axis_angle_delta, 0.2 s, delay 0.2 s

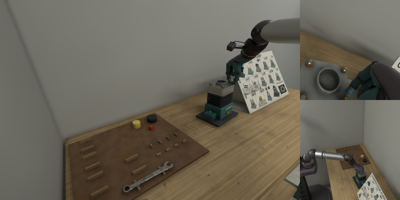R 588 -430 189, -1 -1 -100, 93 -37 0, 10, tips 15 29 124, 15 65 125, 6 44 74, -10 40 66, -22 39 60. Base. Camera 178 225 417, 82 -41 -40, -48 -87 -9

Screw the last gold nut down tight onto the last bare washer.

position: 0.0 0.0 0.0; rotation: 0.06 -0.09 0.99 4.9; gripper: 1.0; thumb: 0.0 0.0 0.0; index: 0.0 0.0 0.0; middle: 0.0 0.0 0.0; ring: 0.0 0.0 -0.1; little: 0.0 0.0 0.0
